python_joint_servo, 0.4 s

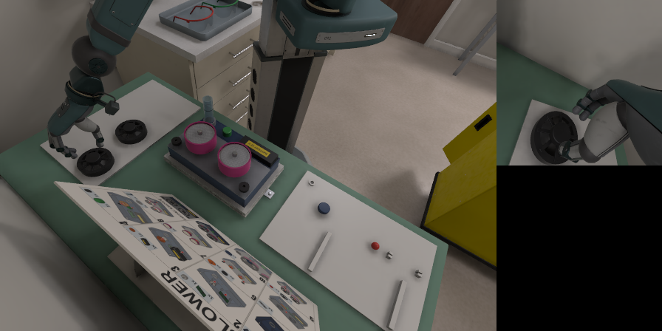R joints 76 65 70 8 0, 247 -687 75, 0 0 -100, 25 -97 0, 46, tips 15 16 124, 24 78 126, 6 78 126. Torso joints 738. Base. Camera 716 -421 563, -54 20 -81, 26 96 6
arm.servo_j([1.326, 1.139, 1.225, 0.135, -0.004])
arm.gripper.move(0.046)
arm.move_thumb(0.015, 0.016, 0.124)
arm.move_index(0.024, 0.078, 0.126)
arm.move_middle(0.006, 0.078, 0.126)
torso.move(0.738)
base.move(0.000, 0.000, 0.000)

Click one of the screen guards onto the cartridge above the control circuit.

arm.servo_j([1.324, 1.208, 1.187, 0.103, -0.002])
arm.gripper.move(0.047)
